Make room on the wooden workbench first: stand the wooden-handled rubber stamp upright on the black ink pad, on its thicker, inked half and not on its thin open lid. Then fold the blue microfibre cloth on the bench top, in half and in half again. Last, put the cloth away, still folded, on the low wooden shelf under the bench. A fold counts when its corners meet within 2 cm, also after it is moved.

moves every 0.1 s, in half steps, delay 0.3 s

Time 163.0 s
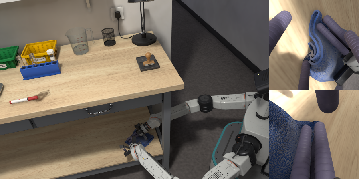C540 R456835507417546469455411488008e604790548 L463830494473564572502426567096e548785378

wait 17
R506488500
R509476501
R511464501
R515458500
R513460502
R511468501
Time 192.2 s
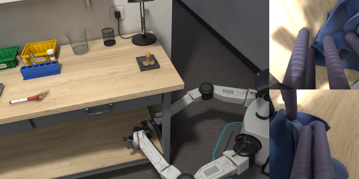C540 R469829508417547469455412488008e609777567 L470836494479590539504461592027e541782390

L506502498488496495500
L506502498484496490495
L505504496482496489500
L505502496483496491500
L503502497490496495500
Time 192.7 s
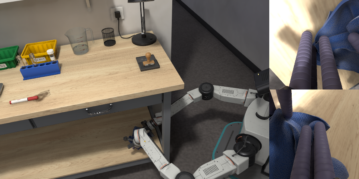C540 R469829508417547469455412488008e609777567 L471837493479593531500468595015e540780392

hold
hold
hold
hold
hold
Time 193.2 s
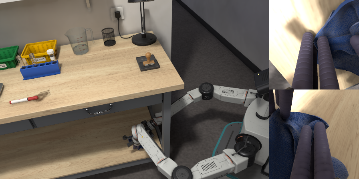C540 R469829508417546469455412488008e609777567 L471837493484597521495478597011e538779399

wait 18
R501496504504500501510
R498494507509500501526
R493492511507500502500
R490492516502500501540
R486492523500500500520
R483492528500500500513
R482492531
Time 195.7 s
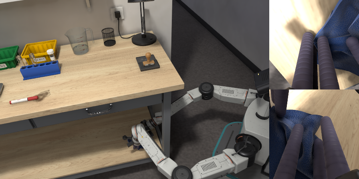C540 R467828510417547471456412484042e609775566 L471837493484597521495478597011e538779399

R485492527
R496484516499498498500
R512474505503496495496
R526458503504494493500
R533448505505492488494
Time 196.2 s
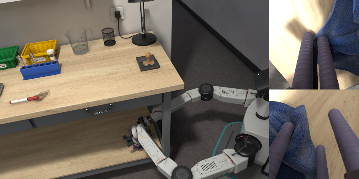C540 R463826517417547471455412484066e608777564 L471837493484597521495478597011e538779399

R530454503503494489500
R521468500502496493500
R511484501
R504494501
R502498499500498500500
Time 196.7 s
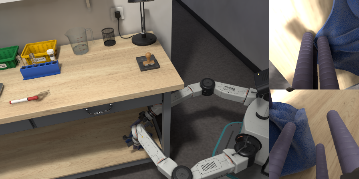C540 R469816518423555468449416479060e610769570 L471837493484597521495478597011e538779399

hold
hold
R505502496500496500497 L500500500511502507504
R510506491498492501489 L499496502523504514507e520522450
R516512485499486502500 L499494502530506516500
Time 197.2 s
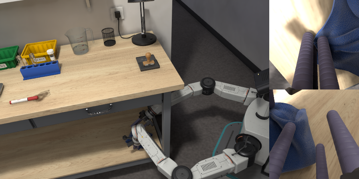C540 R470815518424556467449417478060e611768571 L471837493484597521495478597011e538779399

R521518479497482505483 L499494502531506518510
R522520475497480505500 L499494502531506518500
R522522475497478505493 L499494502528508517508
R523520474497478505500 L497494505515514508500
R522520477497480503497 L499498509502522501508
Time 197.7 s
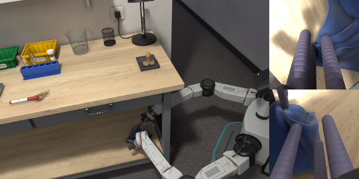C540 R473819514427554458454416473040e612773573 L471836493474587542503457590021e543782387

R518514482497484503500 L497496511496528499500
R513510488499488502500 L499500509493526496497
L500502506486518494500
R503498497 L501504504477510494495e477502549
L502504501473506494500
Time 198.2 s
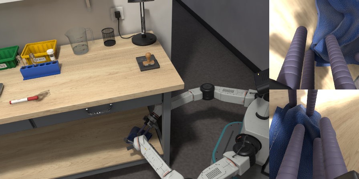C540 R478824508434550444462413468030e614784574 L470835495480583552520452585037e544783384

L502504499475504493497
L504504499475504493500
L504504499475504493500
L502502499484504496500
L502500499494502500500
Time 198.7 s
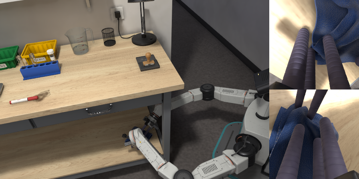C540 R479824507435550443462413467030e614786574 L470836495490593535525468592028e539782395

hold
hold
L501498504500500500496
L502498506500500500490
L502498506
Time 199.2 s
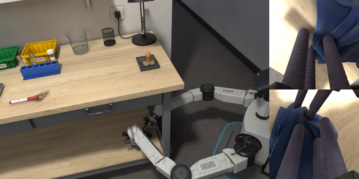C540 R479824507435550443462413467030e614786574 L471837495493596526526477594028e537780402

L502498506500500500496
L502498506
L502498506501500502495
L502496506
L504498505
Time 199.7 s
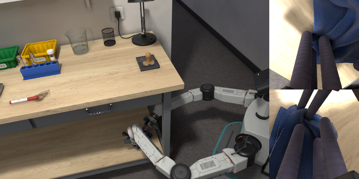C540 R479824507435550443462413467030e614786574 L471837496493596526526477594015e536780403

L503498503
hold
L500498500500500500496
L501498502
hold
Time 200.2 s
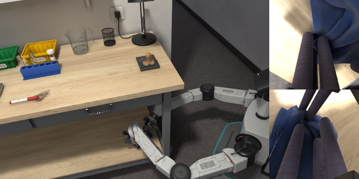C540 R479824507435550443462413467030e614786574 L471837497492596526526477594011e536780403

L501498502500500500495
L501498502500500500495
hold
L502498499
hold
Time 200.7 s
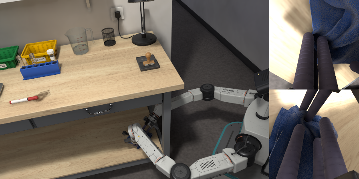C540 R479824507435550443462413467030e614786574 L471837497493596526526477594009e536779404

hold
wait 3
R510494499 L502488499
R520490496500504500500 L502478499
R528486496500506500500 L504470501
R534486494500506500500 L508466500e500496500
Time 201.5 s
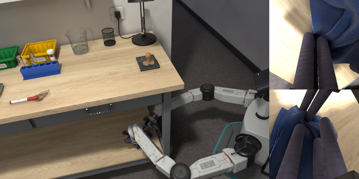C540 R479824507435550443462413467030e614786574 L471837497493596526526477594009e536779403

R536488495500506500500 L513464496e501498496
R536486493500506500500 L517464495
R530488495500506500500 L519464494
R524490495500504500500e510468514 L521468494
R515494495 L517474495
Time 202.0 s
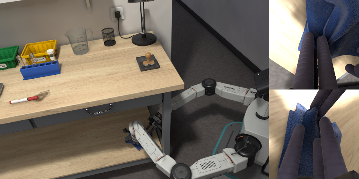C540 R487822506431550447461413469030e618779582 L473829497493596526526477594009e536777402

L513476496
L510484497
hold
hold
hold
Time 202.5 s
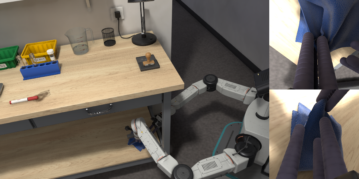C540 R491820505430550449460413470030e620772585 L478822495493596526526477594009e537774399

R495494510500504500500 L501496502507500502500
R486490523500508500508 L501496504512498505500
R473484542500512500500 L501494502517498507500
R461482556500516500515 L501492504519500509500
R447480558501520502500 L499492504524500509500
R436482551501522502507 L502494506526500511500
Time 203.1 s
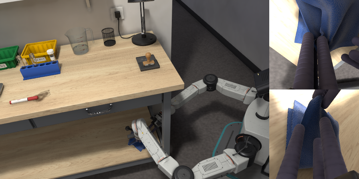C540 R490819508429550451459414471031e620771585 L478821496491595530526473593009e538775396

R431488534500522500500 L501494504526500511500
R431494519500522500505 L501492504526500511500
R435498507501520502500 L501492504526498511500
R443498499501518502500 L501490504526498511500
R457498496500514500500 L501490504524500509500
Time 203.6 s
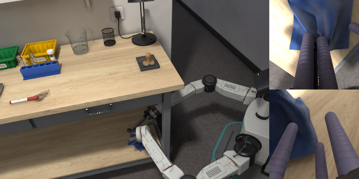C540 R474816521421550464454414479053e615769579 L478820497482585549529456585009e543778384

R470498497500508500500 L501492504521500508500
R485500498501504502500 L501494504519500507500
R495498497501502502503 L501494504515500508500
R500496500501502502503
L502496501502500501500
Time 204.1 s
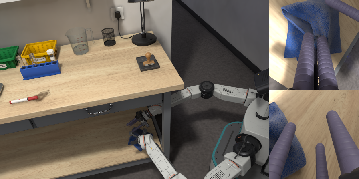C540 R460816522417550475452414486058e607771563 L478819498475570567533441574009e550780375

R502498501500500500500
hold
hold
hold
R502498499 L503504495502500499500
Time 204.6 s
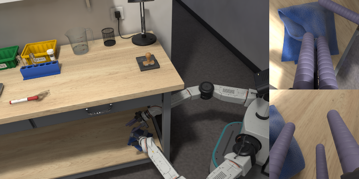C540 R460816521417550476452413486061e607771562 L478818498473564571534437570009e551780372

R501498498 L507510489501500498500
R501502489500498500500 L510518484501502498500
R500506481 L514522483501504496500
R498510473499496502500 L514524483503504495500
R496510468 L513520481503502495500
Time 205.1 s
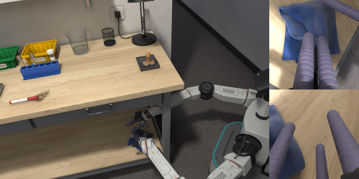C540 R459816521417550476452413486061e607771562 L479820497473564572534436569008e552780371

R496512468501496502500 L512518484501502496500
R496510466501496502497 L509512489501502498500
R496514466499496502500 L505506494
R496512466499496502500
R496512468499496502500
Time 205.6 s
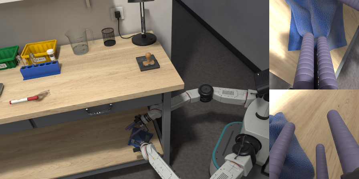C540 R458819514417549473453413485061e605774558 L482826492478564573533434568008e555780367

R496512468499496502500
R498510471501496502500
R498508480501498502500
R500502487
hold
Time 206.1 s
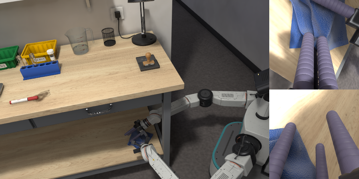C540 R457824505418547469456412484058e603780551 L482827492478564574533434567008e556780367

hold
hold
R499504496499496502494 L499498498
R495512491499492502489 L499498496
R497522490499494502500 L498498494
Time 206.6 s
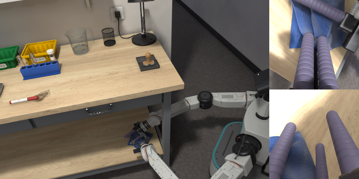C540 R456825502418547468456412483058e603781548 L482827492478564574533434567008e556780367

R498522492499496502490 L496496495
R499522496499496502500
R501520496 L500498500
R502516501
R502512499501500502490
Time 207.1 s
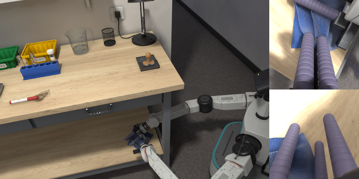C540 R455829500418545464459411482046e602787543 L481827491478564574533434567008e556780367

R502508501 L502496499
R504504501500500500490
R505502503
R505504503500500500491
R505504503
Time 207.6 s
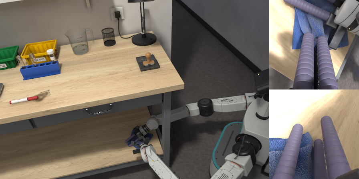C540 R455834499418544463460410482036e602791539 L481827490478564574533434567008e556780367

R505502503500500500492
R506502500
hold
R504500501
hold
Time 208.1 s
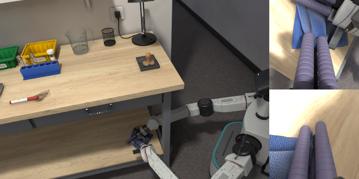C540 R455836500419545463459411482009e603792540 L481827490478564574533434567008e556780366

R502500501501500502490
hold
R504500499500500500500
hold
hold
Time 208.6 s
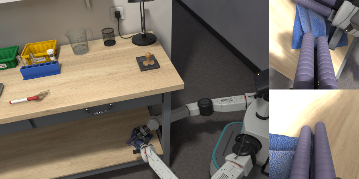C540 R455836500418545463460410481009e603792541 L481827490478564574533434567008e556780367

hold
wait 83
R505488503 L502492499
R507474504 L504486501502500499500
R512462507 L504478501504500501500
R514456506499500502500 L504474501
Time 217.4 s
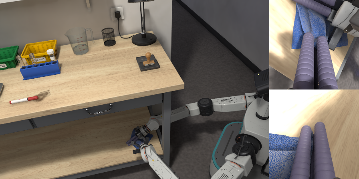C540 R455836500418545463459411481008e603792541 L481827490478564574533434567008e556780367

R512452507 L507470502504502501500
R511452507499498502500 L507468504506502500500e502504499
R511452507499498502500 L506466505506502500500
R509454510497498505500 L506468505506502500500
R509452508497498505500 L506462505509502501500
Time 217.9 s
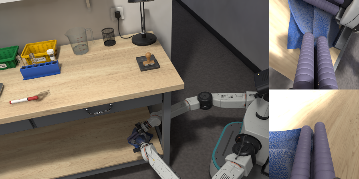C540 R458826502418543463460410482008e604786551 L482821491479561576533431565008e557779365

R509452508497496505500 L506462505509502501500
R509452508 L506462505506502500500
R507454510499498504500 L506464506506502500500
R507458508499498504500 L506466506506502500500
R506470505499498502500 L505476503504502501500
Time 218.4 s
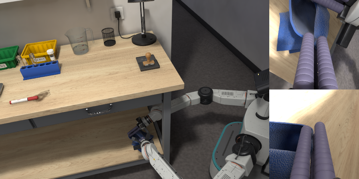C540 R460814505417540461464408483008e606780559 L484812492480556580535428560008e558778364

R502482501 L502486501
R502492501 L501494502502500499500
hold
L502498499
hold
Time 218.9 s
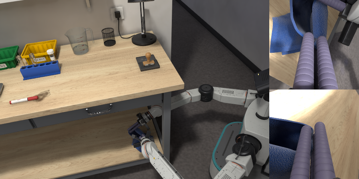C540 R460806506417538459466407483008e607777562 L485806493481553582535425556008e558777364

hold
hold
L502498501
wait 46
R503482503499500502500 L500482500504502501500
R504466507497500505500 L498466499506502500500
R507450510497500505500e505478515 L498450499510504499500
R508442512497500505500 L496440499513506500500
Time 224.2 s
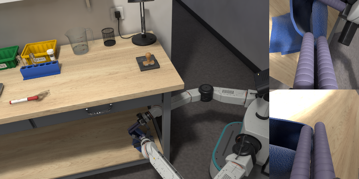C540 R461806506417538459466407483008e607777562 L485806493481553583535425556008e558777364

R508438514497500505500 L496438499515506500500
R507438515498500507500 L496438501515506500500
R508440512498498507500 L496438499515504500500
R506440513496498507500 L496438499515504500500
R506438513496500507500 L496438499514506498500
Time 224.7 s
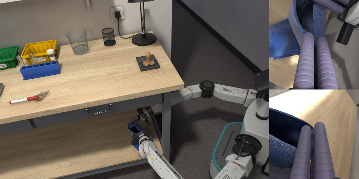C540 R462794509415533459470406486008e609771567 L484794493484545588537420547008e558777364

R505438509497500505500 L496438499512506498500
R502436506497500505500 L496436499512506498500
R502438506496500507500 L498436499512506498500
R501438504496500507500 L498436499512506498500
R501438504498500507500 L498438499512506498500e488506516
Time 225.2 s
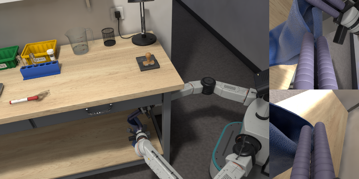C540 R463778512414527457476404488008e611766570 L482777493489533594538414535008e557776365

R501438502498500507500 L496438499512506498500e485506519
R501438502498500507500 L496440499511506497500e485504519
R501446502497500505500 L500446500510504497500
R501460502497500505500 L499458498508504500500
R502476501 L499474498
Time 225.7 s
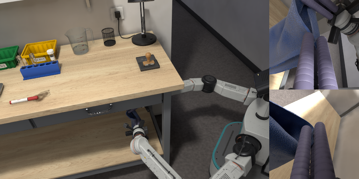C540 R462761513412521457481402491008e611761570 L480761492495523597538410523008e554776369

hold
hold
R502498499
hold
hold
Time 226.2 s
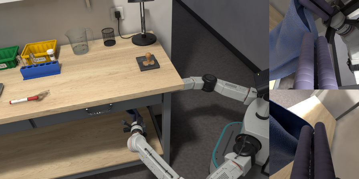C540 R462753513412517457485402492008e611759569 L480752492498518598537409517008e552776371

hold
hold
hold
hold
hold
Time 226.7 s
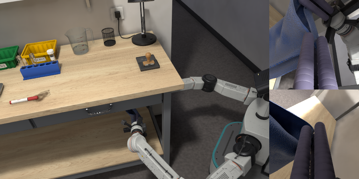C540 R462753513412517457485401492008e611759569 L480752492498518598537409517008e552776371

hold
hold
hold
hold
hold
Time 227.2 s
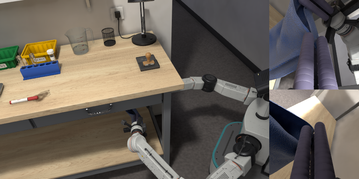C540 R462753513412517457485401492008e611759569 L480752492498518598537409517008e552776371

hold
hold
hold
hold
hold
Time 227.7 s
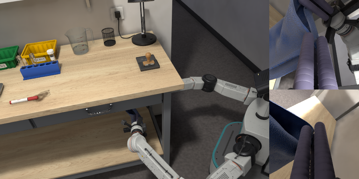C540 R462753513412517457485401492008e611759569 L480752492498518598537409517008e552776371

hold
hold
hold
hold
hold
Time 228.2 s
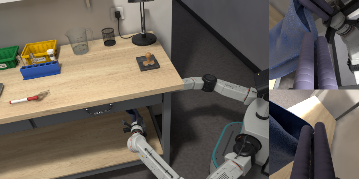C540 R462753513412517457485401492008e611759569 L480752492498518598537409517008e552776371

hold
hold
hold
hold
hold
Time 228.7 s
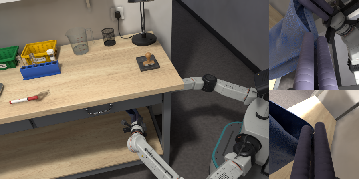C540 R462753513412517457485401492008e611759569 L480752492498518598537409517008e552776371

hold
hold
hold
hold
hold
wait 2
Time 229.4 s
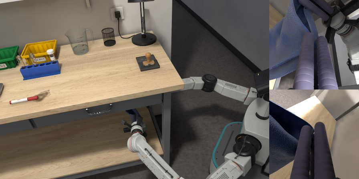C540 R462753513412517457485401492008e611759569 L480752492498518598537409517008e552776371

hold
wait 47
R494500500500502500500 L491502499
R480502498500504500500 L480508498
R472506496500506500500 L470512497
R466508498500510500500 L465516496
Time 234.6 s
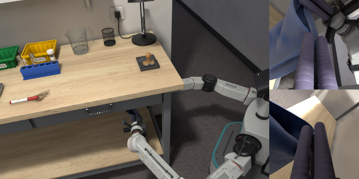C540 R462753513412517457485401492008e611759569 L480752492498518598537409517008e552776371

R466510498500510500500 L466518498
R472510496501508502500 L470518499
R488518502501506502500 L487524504498502501500
R506526506 L506528506496506501500
R521524514500500500500 L522524512496510499500
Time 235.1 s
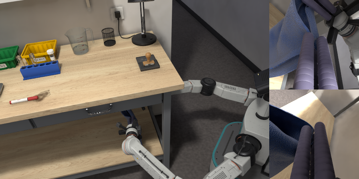C540 R454755512409518462484402493008e606760559 L471757491499517598537409517008e549777376

R532518517499496498500 L532518517495516497500
R539514519 L537514520493520496500
R541514519501496498500 L539512519493520496500
R541512519501494498500 L542512521493520498500e483508528
R541514519501494496500 L540516521493522496500
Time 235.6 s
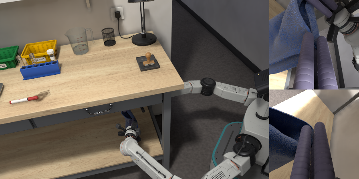C540 R455761515409518464484402493008e608762564 L473764494506520598538409517008e547779378

R539518519501496496500 L537518520491524497500
R537518520503496497500 L539518517491524497500
R537518518503496497500 L539520517489522497500
R537522518501496496500 L536522516489522499500
R535524519501496496500e524504530 L536522516489522499500
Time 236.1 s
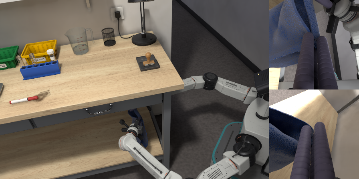C540 R466766520410520460481402492008e616761578 L484769499526527593538409516008e543780385

R533526519503496495500e521504527 L534526517487520500500
R532526517503498495500e523506527 L534526517486520502500
R534528517503498495500e520508525 L534526515488520502500
R532530515503498495500e520510523 L531530513488518502500
R530530516503498495500e519510521 L529532514489518503500
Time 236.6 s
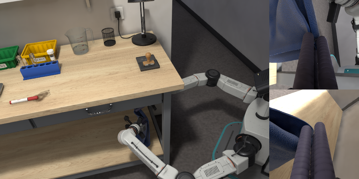C540 R475773525413524458478403489008e623761587 L493776504545535582540410517008e539779394

R527532515503500495500e516510518 L529532514487518504500
R527532515503500495500e518506518 L529532514487516504500
R527532515503500495500e515508516 L529532512489516503500
R527534513505500494500e515506514 L526534511491516505500
R525538513504500493500 L524536511491514505500
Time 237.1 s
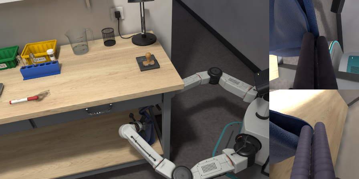C540 R483782530414529458474404487008e629762594 L501785508557545569545413520008e537779402

R522534512502500493500 L524536511491512505500
R520530511503500495500 L519530509494510506500
R514522506503500497500 L514524506495508504500
R507510504 L509512501497506503500
R504502501
